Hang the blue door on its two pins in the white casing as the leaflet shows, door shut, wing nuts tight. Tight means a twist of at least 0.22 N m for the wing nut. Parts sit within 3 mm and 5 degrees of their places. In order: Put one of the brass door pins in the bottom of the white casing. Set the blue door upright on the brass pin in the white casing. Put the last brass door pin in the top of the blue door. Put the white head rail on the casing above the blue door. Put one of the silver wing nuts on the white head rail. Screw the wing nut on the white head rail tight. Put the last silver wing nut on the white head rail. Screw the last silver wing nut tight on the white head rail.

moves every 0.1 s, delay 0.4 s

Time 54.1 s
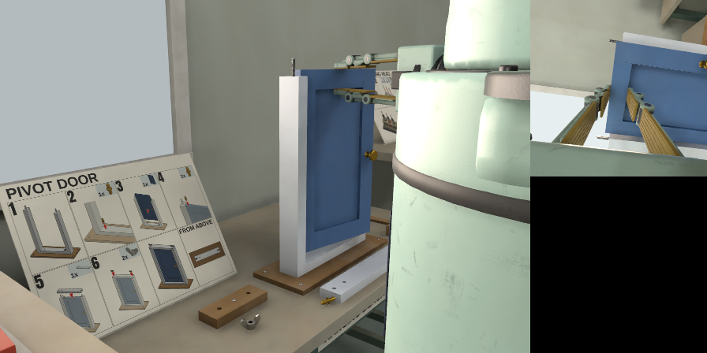C513 R545507505442500581500600500041e609396475

R501499502
R501501501
R500503500
R500505500
R500499500
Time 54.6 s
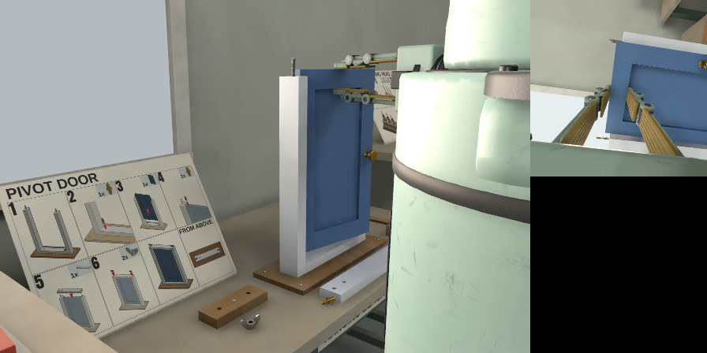C513 R545507505441500581500600500041e609396475

hold
hold
R500498500
hold
hold
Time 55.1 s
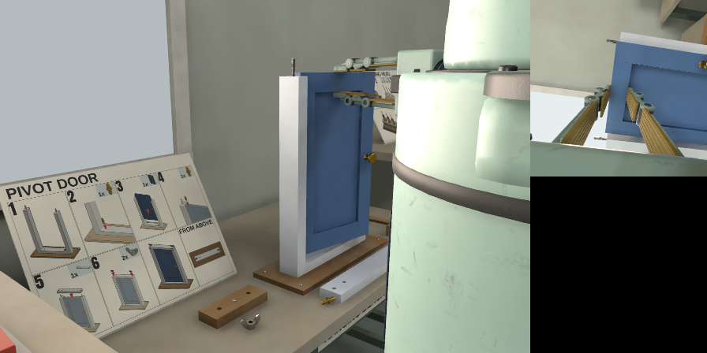C513 R545508505441500581500600500041e609397475

R500495500
R500491500
R500492500
hold
R500500500
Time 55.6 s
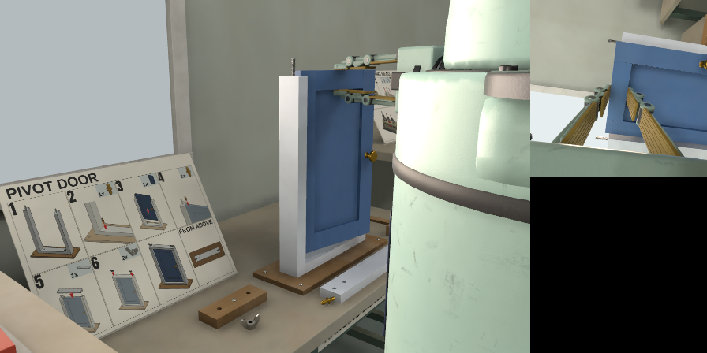C513 R545507505442500581500600500041e609396475

R500502500
R500502500
hold
hold
hold
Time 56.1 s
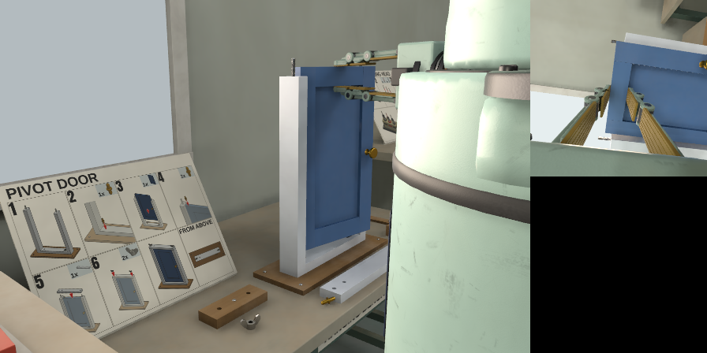C513 R545506505442500581500600500041e608394474

R500499499
R500500498
R500501498
R500503499
R500504500
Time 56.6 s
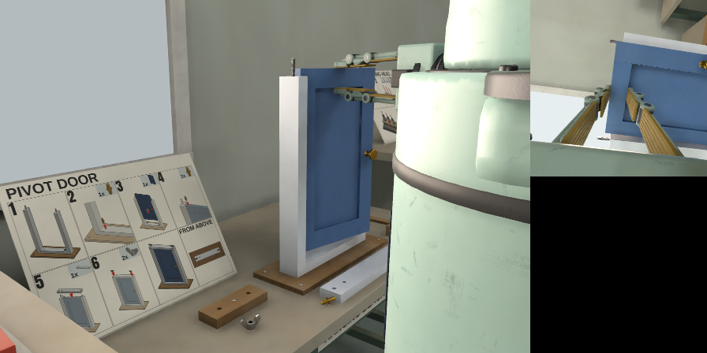C513 R545507505442501581500600500041e609395475

R500505500
R500499500
hold
hold
hold
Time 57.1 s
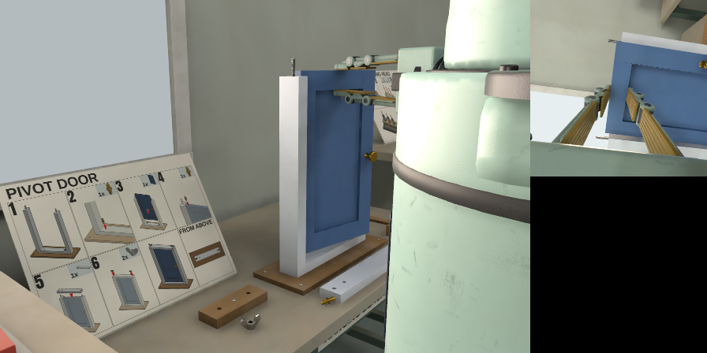C513 R545508505442500581500600500041e609397475

hold
hold
R500495500
R500491500
R500491500
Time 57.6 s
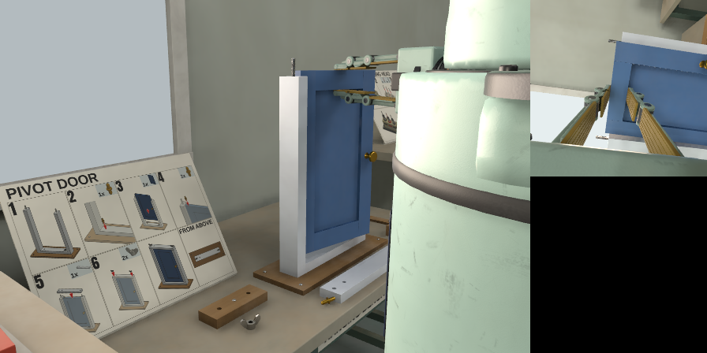C513 R545508505442500581500600500041e609397475

hold
R500500500
R500503500
hold
hold
R500498499
